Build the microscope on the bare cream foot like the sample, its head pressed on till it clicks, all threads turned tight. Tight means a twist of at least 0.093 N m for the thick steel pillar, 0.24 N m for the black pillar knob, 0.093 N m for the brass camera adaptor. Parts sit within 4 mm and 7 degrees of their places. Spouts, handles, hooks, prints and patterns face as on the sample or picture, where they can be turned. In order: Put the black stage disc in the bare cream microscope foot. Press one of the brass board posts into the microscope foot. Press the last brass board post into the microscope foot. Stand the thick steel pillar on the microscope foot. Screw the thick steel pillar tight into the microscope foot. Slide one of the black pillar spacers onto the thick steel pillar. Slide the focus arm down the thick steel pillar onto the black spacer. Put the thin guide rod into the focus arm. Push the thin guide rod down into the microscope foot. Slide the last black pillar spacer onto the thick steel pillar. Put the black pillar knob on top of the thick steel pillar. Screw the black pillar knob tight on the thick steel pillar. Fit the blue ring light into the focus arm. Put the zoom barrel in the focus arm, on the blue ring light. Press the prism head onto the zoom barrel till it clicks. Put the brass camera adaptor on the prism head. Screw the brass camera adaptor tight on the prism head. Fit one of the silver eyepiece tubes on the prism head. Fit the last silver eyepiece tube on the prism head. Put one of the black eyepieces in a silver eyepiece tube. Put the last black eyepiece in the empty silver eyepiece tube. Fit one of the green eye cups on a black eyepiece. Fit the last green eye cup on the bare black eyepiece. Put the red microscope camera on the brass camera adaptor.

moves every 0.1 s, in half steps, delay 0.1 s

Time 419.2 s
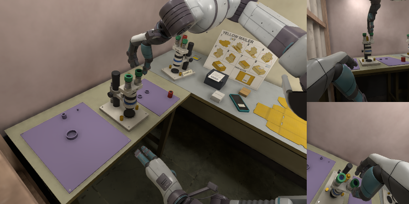C541 R497589408499600502433498575043t521526653i534589654m509590655e599533468 L521651339494573568578545457119t521514652i530370654m506370654e624658216

R500492500
hold
hold
hold
R505492507t500499500i500501500m500501500
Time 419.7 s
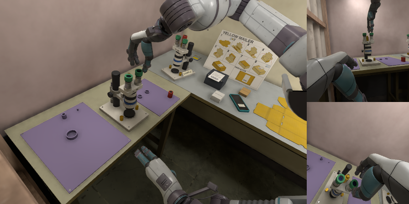C541 R497588408499600502433498575042t522526653i534589654m509589654e599531468 L521651339494573568578545457119t521514652i530370654m506370654e624658216

R513486512
R528500526500498500500
R542526540500496500500
R553550554498496501500
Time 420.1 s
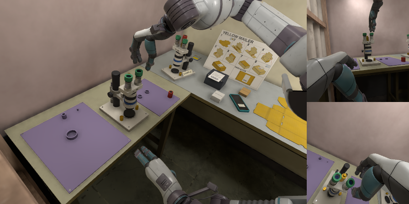C541 R502588413499600502432498574044t521526653i534590654m509590654e607534470 L521651338495573568578545457119t521514652i530370654m506370654e624658216

R558564558497494499500e599536522
R562570561499494498500
R561572559500492500500
R561574559500492500500
